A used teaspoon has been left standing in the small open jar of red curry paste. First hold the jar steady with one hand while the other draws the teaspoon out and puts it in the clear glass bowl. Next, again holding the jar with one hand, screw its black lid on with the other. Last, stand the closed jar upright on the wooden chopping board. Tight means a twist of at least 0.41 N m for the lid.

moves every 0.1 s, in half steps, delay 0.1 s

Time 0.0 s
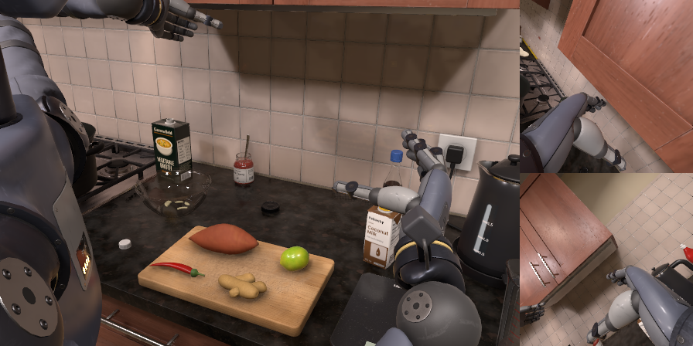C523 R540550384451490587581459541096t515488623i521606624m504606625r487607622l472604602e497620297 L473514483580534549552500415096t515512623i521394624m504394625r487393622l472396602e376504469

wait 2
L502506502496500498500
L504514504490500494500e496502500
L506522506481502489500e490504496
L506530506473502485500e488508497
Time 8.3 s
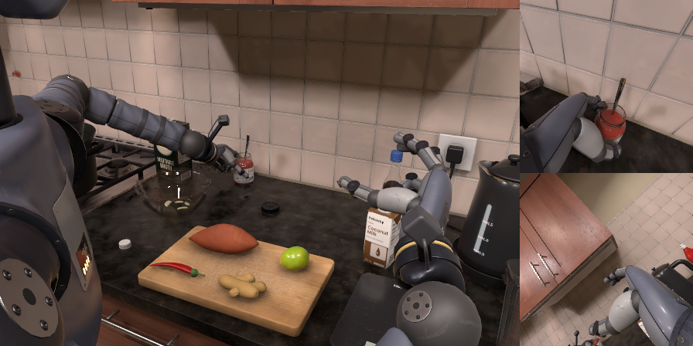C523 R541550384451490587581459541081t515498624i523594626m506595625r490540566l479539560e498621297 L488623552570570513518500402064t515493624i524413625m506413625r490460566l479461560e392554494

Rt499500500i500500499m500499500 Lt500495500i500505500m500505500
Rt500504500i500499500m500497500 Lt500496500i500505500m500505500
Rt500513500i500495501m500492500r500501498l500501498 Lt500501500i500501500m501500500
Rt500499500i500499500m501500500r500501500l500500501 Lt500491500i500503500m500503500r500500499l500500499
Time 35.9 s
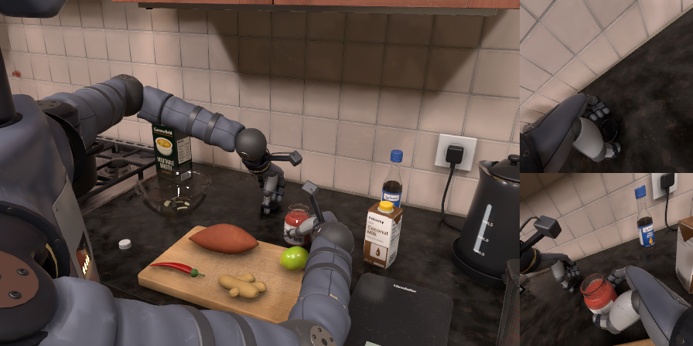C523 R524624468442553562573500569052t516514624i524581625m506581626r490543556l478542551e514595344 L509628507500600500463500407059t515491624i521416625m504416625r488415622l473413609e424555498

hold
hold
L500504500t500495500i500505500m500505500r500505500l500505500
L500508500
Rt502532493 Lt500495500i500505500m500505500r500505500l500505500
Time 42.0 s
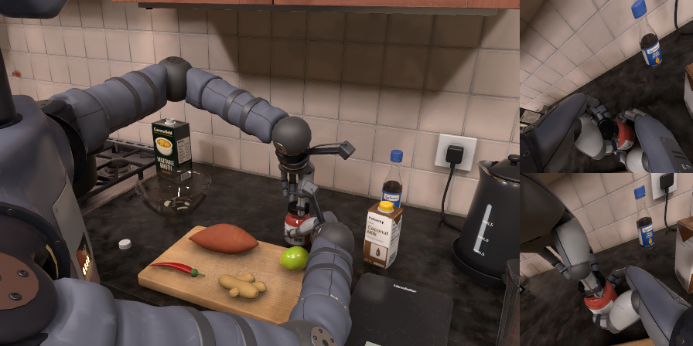C523 R524624468442553562573500568052t516514625i524581625m506581626r490543556l478542551e514595344 L526609469500600500476500403040t516483624i522430625m505424624r487431622l472431609e455543488

L498502496498560500500t498485497i499508498m500505499
L496500496498574500500t498484497i499509498
L496502494500582498500t498481496i499510498m500506499e425502526
L496502494500584498500t498478496i499511498
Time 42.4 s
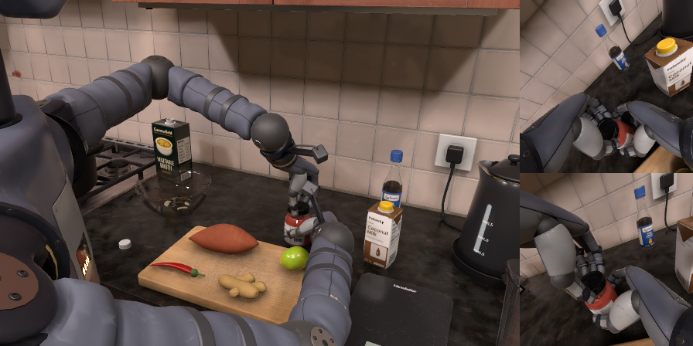C523 R524624468442553562573500568052t516514625i524580625m506581626r490543556l478542551e514595344 L525610468499600500433500426041t515483624i521429625m504425624r488431622l472431609e444543493

L494502494498584500500m500507499
L494502496498584500500i499512497
L494502498498582500500t499478495
L492502498498578500500e468500504
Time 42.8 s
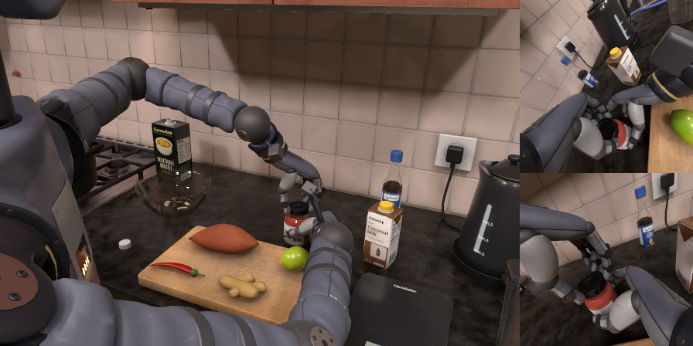C523 R524624468442553562573500568052t515513625i524580625m506581626r490543556l478542551e514595344 L524610466500600500402500481041t515483624i521430625m504425625r487431622l472431609e430545497

L492502498498572500500
L494502500500568500500
L494502500500568500500
L494502502498570502500e516520499
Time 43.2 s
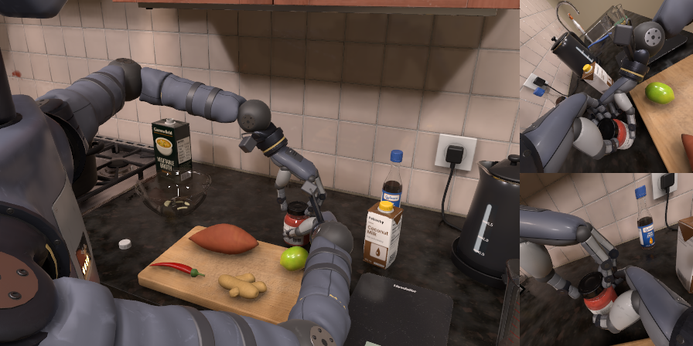C523 R524624468442553562573500569052t516513625i524580625m506580626r490543556l478542551e514595344 L522610466500600501406500534040t515483624i521430625m504425625r487431622l472431609e425546497

L494502502498576502500
L494502504500582500500
L494502504500584500500
L496502504500582502500
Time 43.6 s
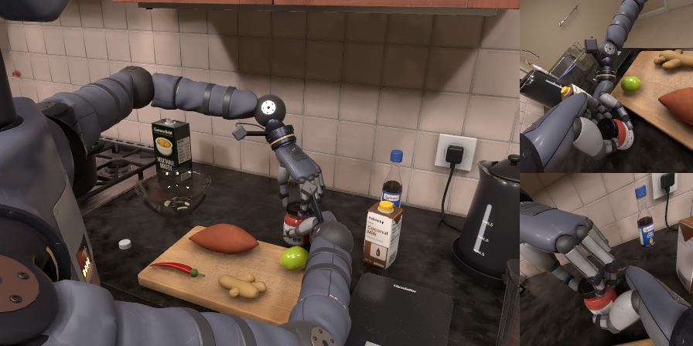C523 R524624468442553562573500568052t516513625i524580625m506580626r490543556l478542551e514595344 L521610467501600500441500581040t515483624i521430625m504425625r487431622l472431609e430550497

L496502504500576502500
L496500504500566500500e557504485
L498500504502552500500
L498500502502536500500
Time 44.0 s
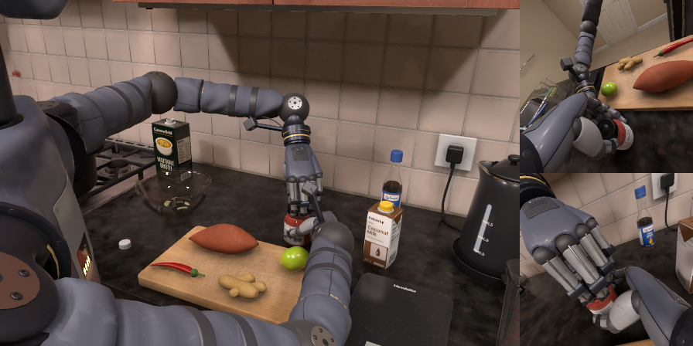C523 R524624468442553562573500568052t516513625i524580625m506580626r490543556l478542551e514595344 L521610468500600499491501600040t514483624i521430625m504425625r487431622l472431609e443552494

L498500502500518502500
L498500500500506502500
hold
Rt501533492
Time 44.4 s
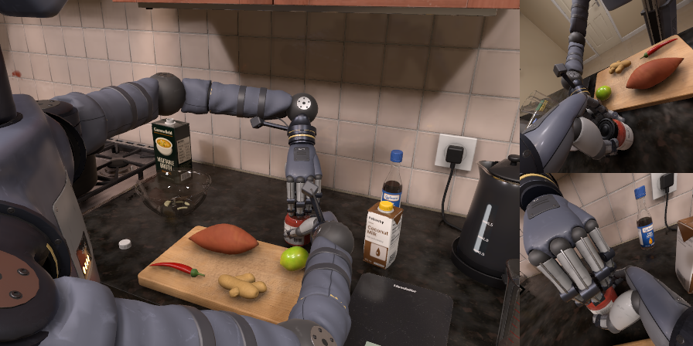C523 R524624468442553562573500568052t516513625i524580625m506580626r490543556l478542551e514595344 L521610468500600499503501600040t514483624i521430625m504425625r487431622l472431609e448552492

Lt499484498i500508499m500505499r500503499
Lt500495500i500502500m500501500r500501500
Lt500501500i500499500m500499500r500499500l500499500
Lt500502500i500498500m500498500r500497500l500497500
Lt500503500i500496500m500496500r500496500l500496500
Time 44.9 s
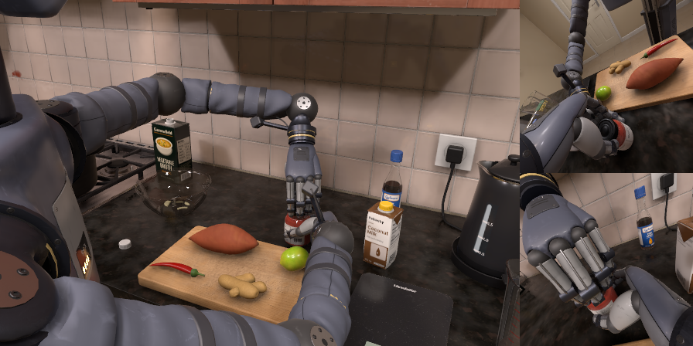C523 R524624468442553562573500568052t515514625i524580625m506581626r490543556l478542551e514595344 L520610468500600499503501600044t514485625i521429626m504424625r487430622l472430609e448552492

Lt500504500i500495500m500495500r501495500l500494500
Lt501505500i500490500m500494500r501490500l501489500
Lt501503500m500497500r501489500l501491500
Lt501501500r500493500
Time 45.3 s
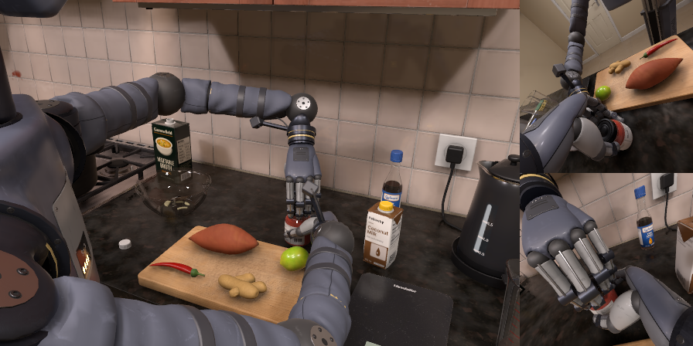C523 R524624468442553562573500568052t515514625i524580625m506581626r490543556l478542551e514595344 L520610468500600500503500600055t514490625i521421626m504418625r488421622l473420609e448552492

L500500500i500498500l500496500
L502500500500496500500
L506500502500478500500t500499500
L508498502502454500500e467494514
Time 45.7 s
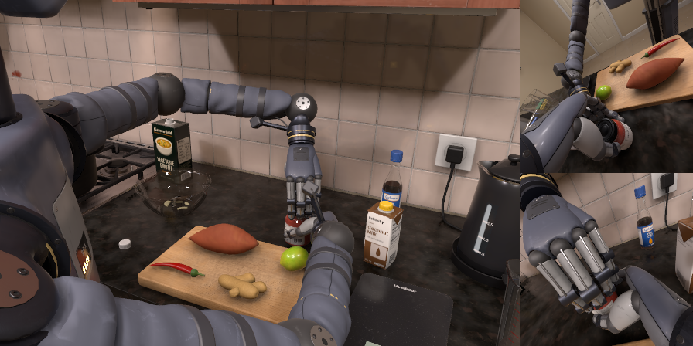C523 R524624468442553562573500569052t515514625i524580625m506581626r490543556l478542551e514595344 L521610468500600500500500600057t515490625i521418626m504417625r488417622l473415609e448552492

L504498500502430500500e439490519
L500500498500412500500
L500500496500408498500
L502500496500410498500e438476509
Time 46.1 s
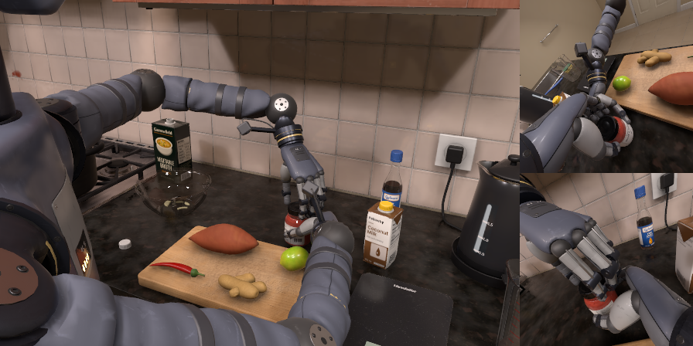C523 R524624468442553562573500569052t515514625i524580625m506581626r490543556l478542551e513594344 L521610469499600500446499584056t515489625i521418626m504417625r488417622l473415609e436551496

L504500496500418498500
L504498496500428498500
L502500498500432500500
L502500498500432500500
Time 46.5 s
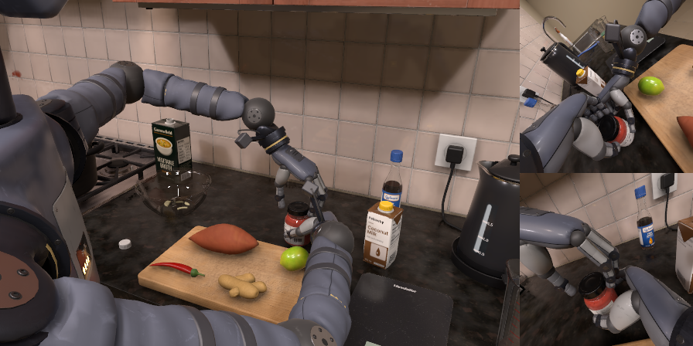C523 R524624468442553562573500569052t515514625i524580625m506581626r490543556l478542551e514595344 L522610468500600501408500539056t515489625i521418626m504417625r488417622l473415609e426547498

L504500498500432500500
L504500500500430500500e512514499
L504500502500422500500e524524499
L504502502500412500500
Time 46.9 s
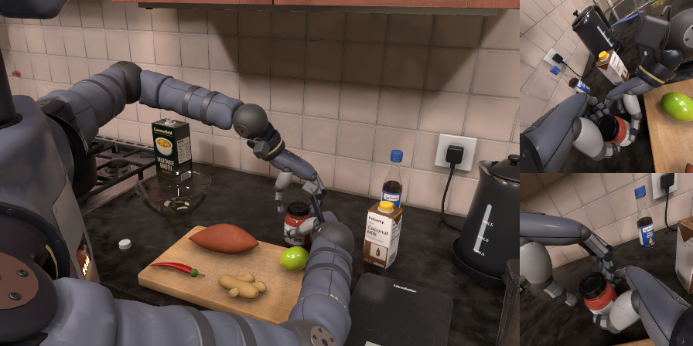C523 R524624468442553562573500569052t515514625i524580625m506581626r490543556l478542551e514595344 L522610468499600500401499487056t515489625i521418626m504417625r488417622l473415609e425547498

L506500502500420498500
L506498500500440498500
L502500500500464500500
L500500500
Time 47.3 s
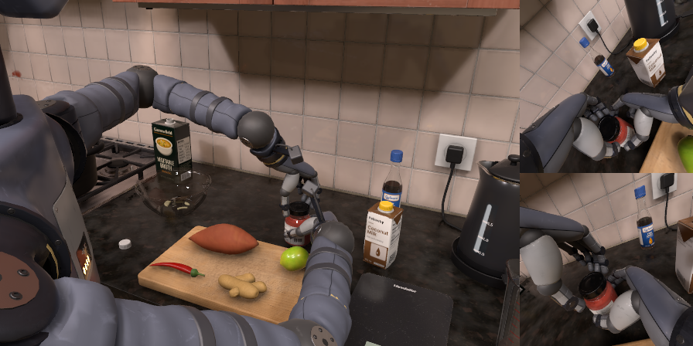C523 R524624468442553562573500569052t515514625i524580625m506581626r490543556l478542551e514595344 L524610468501600500420500439056t515489625i521418626m504417625r488417622l473415609e434549496

hold
L500500500500500500500
hold
Lt500499500i500501500m500501500r500502500l500501500
Lt500495500i500504500m500505500r500505500l500504500
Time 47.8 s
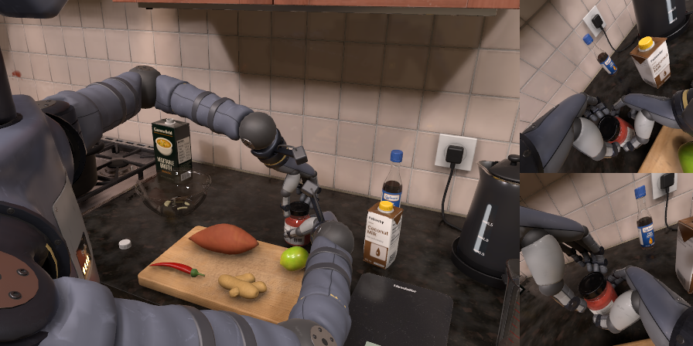C523 R524624468442553562573500569052t515514625i524580625m506581626r490543556l478542551e514595344 L523610468500600500422500437056t515489625i521418626m504418625r488417622l473415609e436549496

Rt503532492 Ll500504500
Lt500495500i500505500m500505500r500505500l500504500
Lt500496500i500505500m500505500r500505500l500504500
Lt500496500i500506500m500499500r500505500l500504500
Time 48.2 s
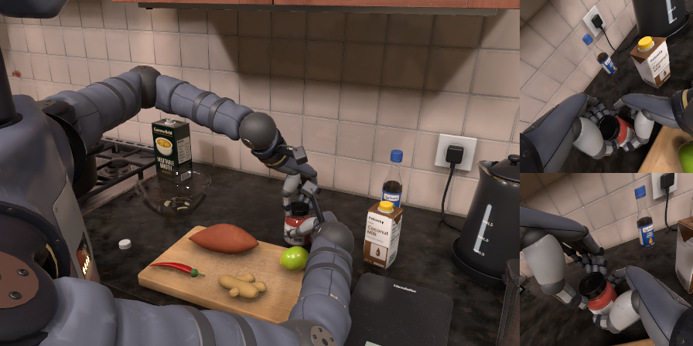C523 R524624468442553562573500569052t515514624i524580625m506581626r490543556l478542551e514595344 L523610468500600500422500437047t515484625i521422626m504422625r488423622l473420609e436549496

Lt500493499i500504499m500501500r500504500l500505500
Lt501482496i500509498m500505499
Lt502471493i499515497m500508498
R500502500 L500500500500510500500t502471493i499516497m501508498
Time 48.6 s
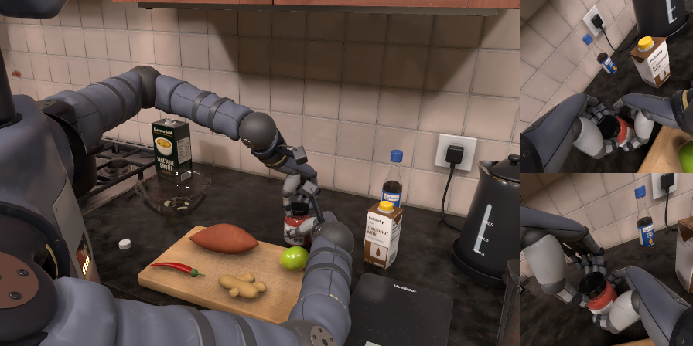C523 R524624468442553562573500569052t516514624i524580625m506581626r490543556l478542551e514595344 L523610468500600500422500437044t516482624i521423625m504422625r488427622l473425609e436549496

R500504500 L500500500500526500500t502471492i499519496m501511498r500503500l500503500
Re504494500 L498502500500544500500
L498502500500560500500
L496502500500570500500
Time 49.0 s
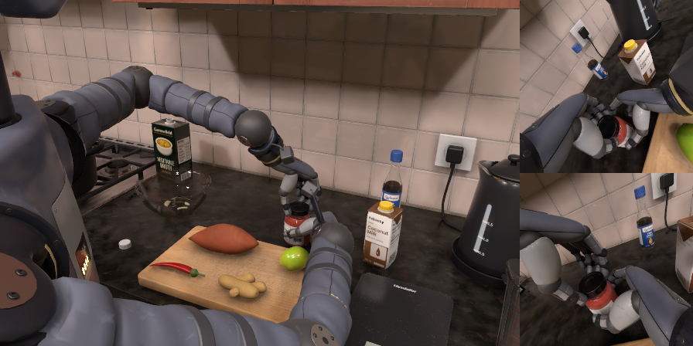C523 R524624468442553562573500568052t516514624i524580625m506581626r490543556l478542551e514594344 L523611468500600500409500458042t516481624i521423625m504423625r488430622l473428609e432550497

L496502500500576502500
L498502500500576502500e478494501
L498502500500574500500
L498502500500572500500
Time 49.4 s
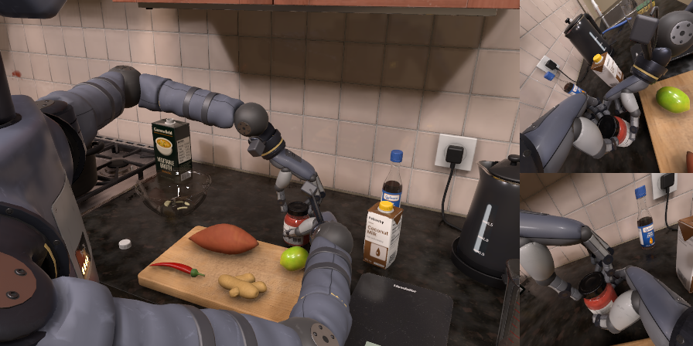C523 R524624468442553562573500568052t516513624i524580625m506580626r490543556l478542551e514594344 L522611468499600500401499513042t516480624i521423625m504423626r488430622l473428609e425550498

L498502500500572500500
L498502500498574500500
L498502500498578500500t500480495i500515497m500509498
Rt500532492m499487497 L498502500500584500500t499479495
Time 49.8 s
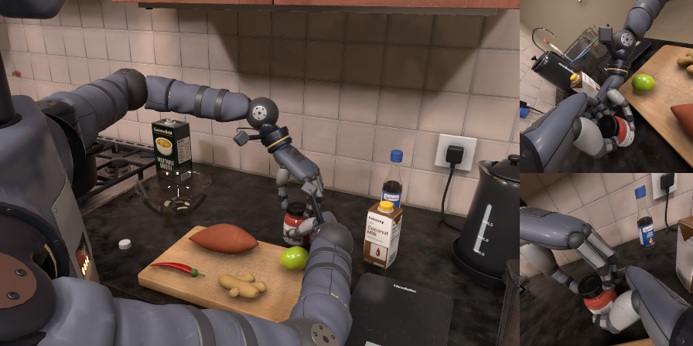C523 R524624468442553562573500568052t516513625i524580625m506580625r490543556l478542551e514594344 L522611468500600500422500563042t518480624i521423625m503423626r488430622l473428609e427551498

L498502500500586500500t496476494i500516497m501509498
L500502502500580500500t495473492i499517497m502511497r500503499
L502502504500566500500t494473492r500505499
L500502504500550500500t492474492i499513497m502512497
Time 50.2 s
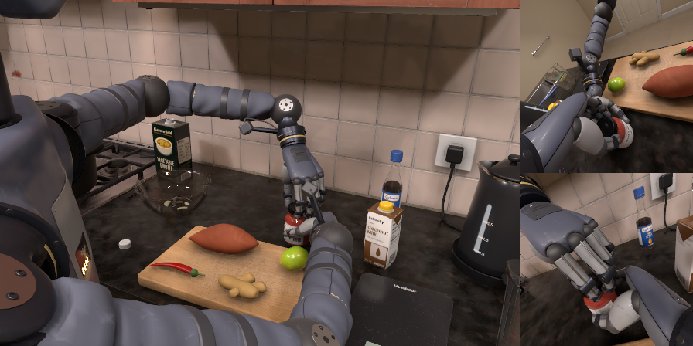C523 R524624468442553563573500568052t518513625i524580625m505580625r490543556l478542551e514594344 L521611468500600500471501596037t522478624i521428625m503423625r487430622l473428609e439554495

L502502504502532500500t490475492r501506498
Rt497532492i500484498 L502502504502514500500
Lt488477493
hold
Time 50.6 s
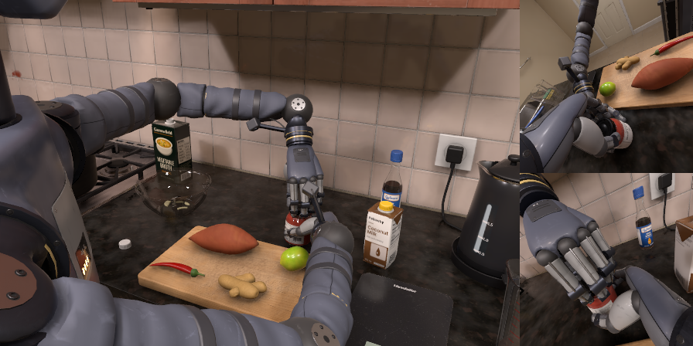C523 R524624468442553563574500568052t518514624i524581625m505580625r490543556l478542551e514594344 L521611469500600499490501600033t523476623i521430625m503424625r486430622l473428609e445555493

Rt496532492 Lt486477493i500509498r502506498
L504502502502508500500
L504502502502516500500t485477492r503507498
Rt495532492m501487498 L504502504502522498500t484477492m502512497
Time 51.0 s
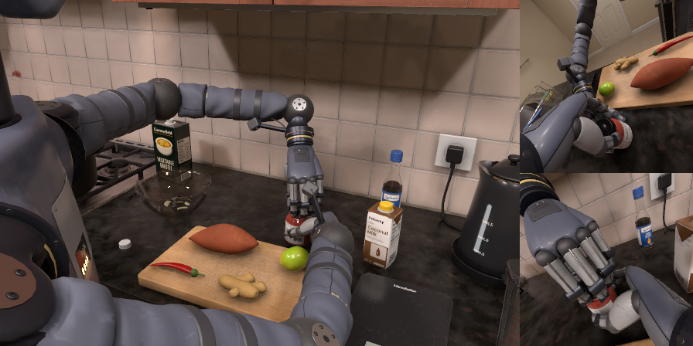C523 R524624468443553563574500567052t518514624i524581625m505580625r490543556l478542551e515594344 L521611469499600500493500600033t522476624i522431624m503424625r486430621l473428609e446556493

L504502504502524498500
L502502502500520500500
L504502502
Rt494532492
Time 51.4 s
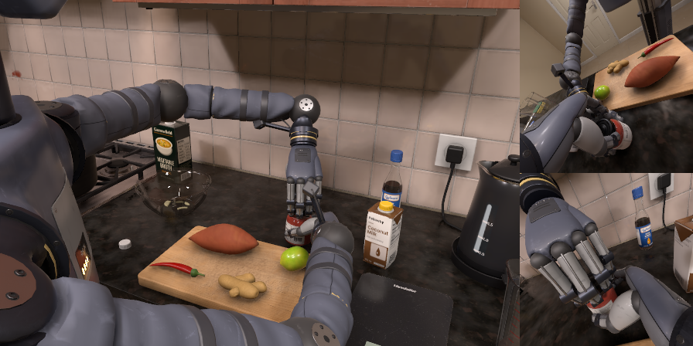C523 R525624468443553563574500567052t518514624i524581625m506580626r490543556l478542551e515594344 L521611469499600499507501600031t522475623i522433624m505425625r487429622l473428609e449556491

Lt483478492i499506499m500510497
Lr502509498
L504502502502510498500
L504502502502520498500
L504502504502520498500
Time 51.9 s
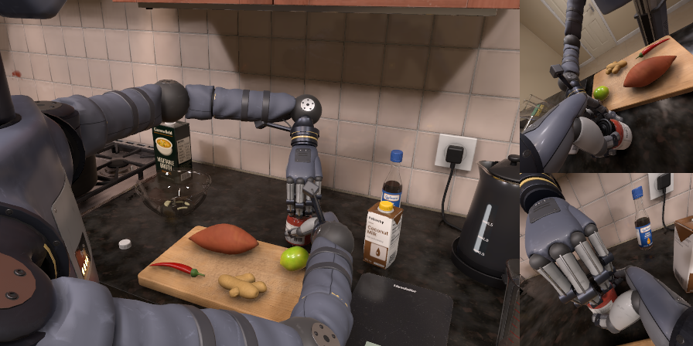C523 R525624468443553563574500567052t517514624i524581625m506581626r490543556l478542551e515594344 L521611469499600499511501599029t521474623i521433624m504426625r486428622l473428609e450556491

Rt493531492 Lt485481493i500503499m501510497r503512496
L506502502
L506502502
Lr502511497
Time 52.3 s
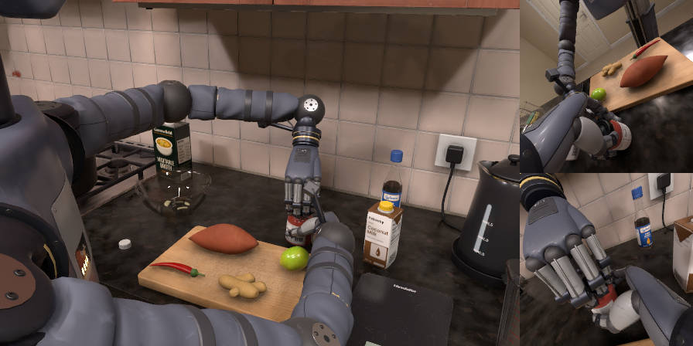C523 R525624468443553563574501567052t517515624i524581625m506581626r490543556l478542551e515594344 L521611469500600500518500598027t520473623i521435624m505426625r487428622l473428609e452556490

Lt495491498i500501500m500505499r501506499
Lt500501500i500500501m499500500r500501500
Lt499502500i500498500m500499500r500499500l500498500
L506502504500502500500t497503500i500498500m500497500r500497500l500497500
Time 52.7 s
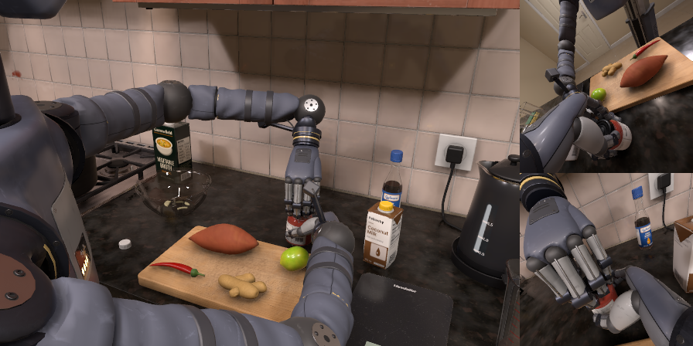C523 R525624468442553563574501568052t515515624i524581625m506582626r490543556l478542551e515594344 L521611469500600500518500598029t524473623i521434625m504425625r487427622l473428609e452556490

Rm500484496 Lt497504500i500497499m501497499r500496500l500495500
Lt495510501i499490500m500493500r500494500l500490500
Lt493516501i499483500m500488500r500490499l500488500
Rt499530493 Lt492517501i499483501m499492501
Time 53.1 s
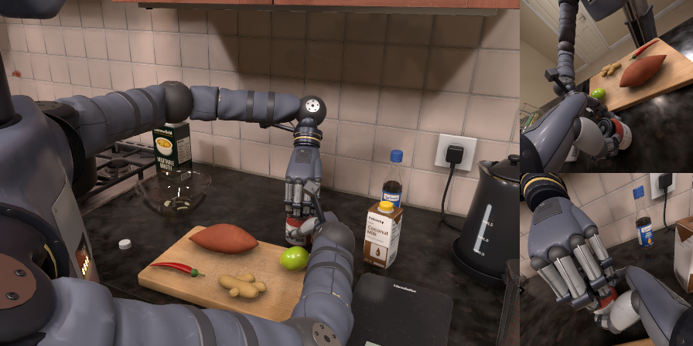C523 R524624468442553562573501568052t512515624i525581625m507582626r490543556l478542551e515594344 L521611469500600499519501598044t520481623i521425625m505418625r487422622l472419610e453557490

Lt495509500i500491500m499499500
Lt499501500i500499500m500504500
L500494502i500503500m500503500
Rt501530493 L500484502
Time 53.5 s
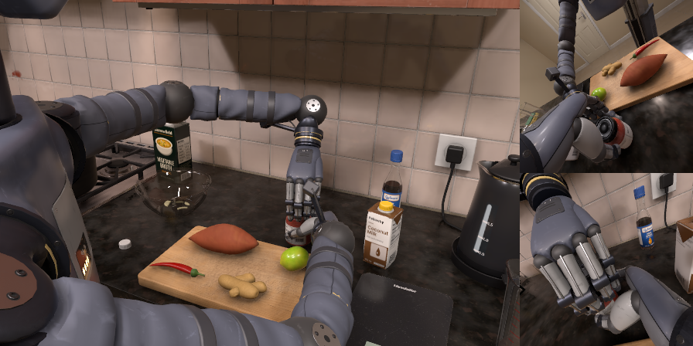C523 R524624468442553562573500568052t512515624i525581626m507582626r490543556l478542551e515594344 L522611469500600500519501598063t515492624i521414625m504415625r487415621l472413609e453556490

L496470500502500498500
L490458498502500494500e479476511
L474450495503500486500
Rt502531492m498484496 L449448490505500474500
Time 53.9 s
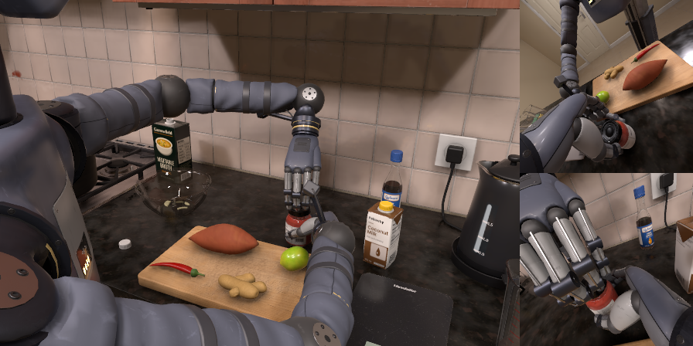C523 R524624468442553562573500568052t513515624i525581626m507582626r490543556l478542551e515594344 L520603469503600501519499598060t515491624i521416625m504415625r487415621l472413609e451553491

R496498500 L431452487506500462500
R496484500e516480495 L421460486508500458500
R498464496e531458488 L425466486508500460500
R499442488t505531493e541446480 L437472485506500466500
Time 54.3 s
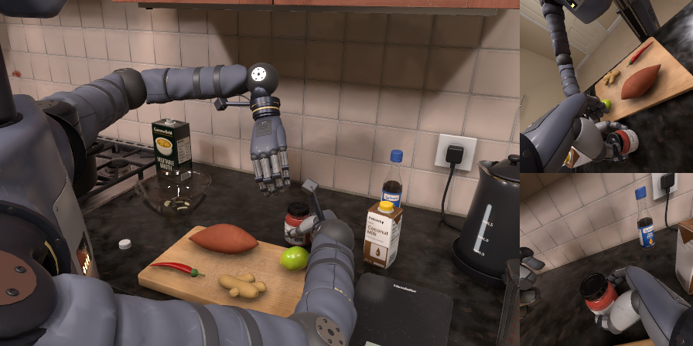C523 R524622468442553561573501569052t511515624i525580626m506582626r490543556l478542551e516592343 L506593467532595507516488598060t515491624i521416625m504415625r487415621l472413609e426551498

R498436464502498500500e544452458 L453480486505502474500
R499438436 L467486490503502482500
R498442416502496500500 L480490493502500490500
R493444406502494500500t506531493i498484497
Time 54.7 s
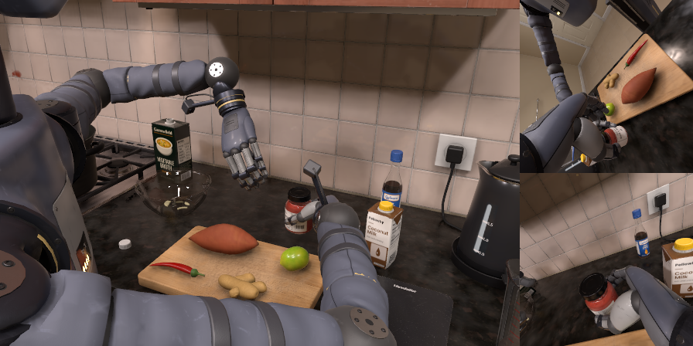C523 R523609458442553562572500569052t512514624i525580626m506582626r490543556l478542551e525582334 L497589465549587510514481597060t515491624i521416625m504415625r487415621l472413609e406551497

R493448402e521494401
R493454400502496500500e511500399
R489472398e505496400
R487492397e497498398
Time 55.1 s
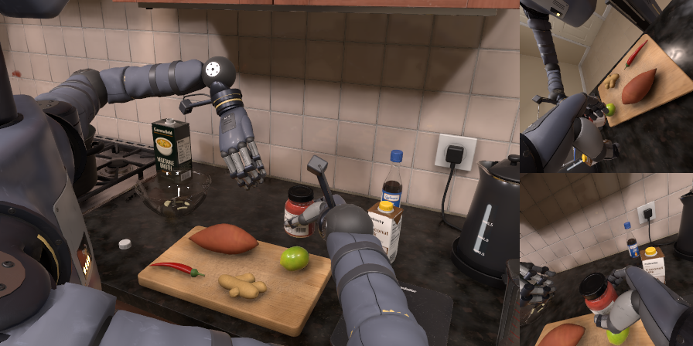C523 R522599436440552561571498571052t514514624i524580625m506581626r490543556l478542551e530579312 L497589465549587510514481597060t515491624i521416625m504415625r487415621l472413609e404551497

R485524405500500500500e487510406
R484552421498504500500t506532493
R485568443496504502500
R490568464498502502500 L500500500
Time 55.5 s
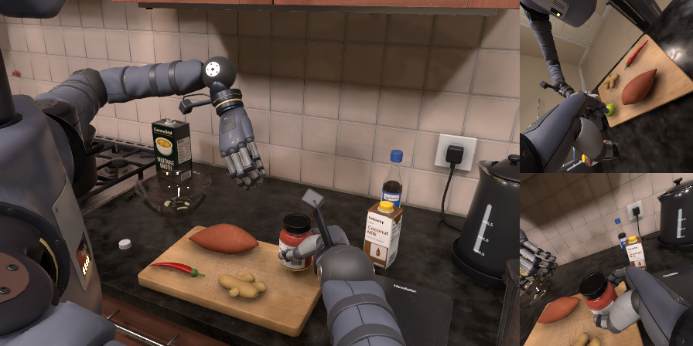C523 R518607417441553561572499569052t515514624i524580625m505581626r490543556l478542551e528582292 L497589464549587510514481597060t515491624i521416625m504415625r487415621l472413609e404551497

R495556480500502500500
R498542492
R500524498
hold
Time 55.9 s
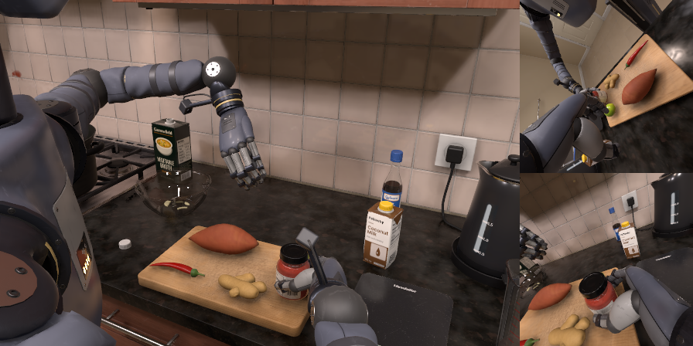C523 R518618414442553562573500568052t516514624i524580625m505581626r490543556l478542551e524587287 L497589464549587510514481597060t515491624i521416625m504415625r487415621l472413609e404551497

R500500500
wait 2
R500500500t501517498i499492499m500493499
Rt499500500i500500501m500500501
Rt500499500i500502500m500502500
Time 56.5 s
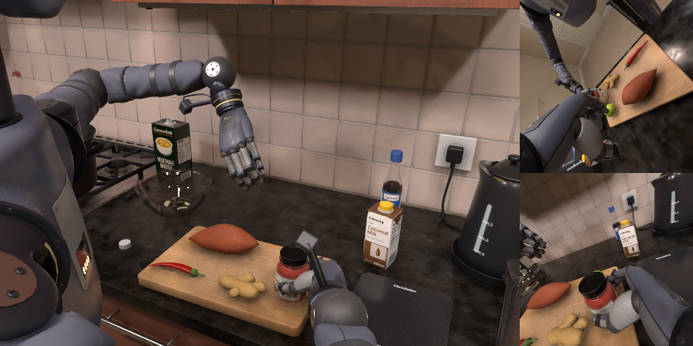C523 R518619414442553562573500568052t516513624i524580625m505581626r490543556l478542551e524588287 L497589464549587510514481597060t515491624i521416625m504415625r487415621l472413609e404551497

Rt500498500i500503500m500503500
Rt501497500i500504500m500504500
Rt501492500i500507500m500507500r500499502l500499501
Rt500493500m500505500r500497503l500499503
